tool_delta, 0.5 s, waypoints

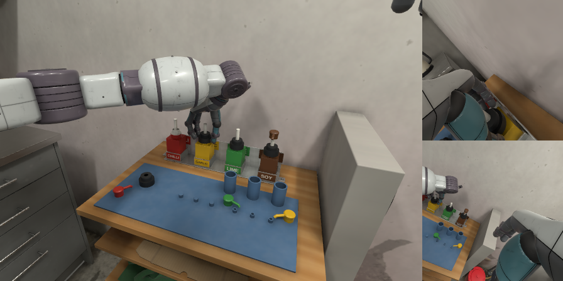R 175 -37 209, 0 100 0, 46 0 89, 119, tips 21 -14 152, 30 130 154, 6 130 155. L -15 355 758, 1 100 0, 79 -1 -61, 56, tips 21 -20 153, 30 -96 155, 6 -97 155. Camera 472, 1 44 90, 100 -2 0

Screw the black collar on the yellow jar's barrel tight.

R500500500500500500500t500500500i500500500 L500500497502499486499t500501500i500500500m500499500
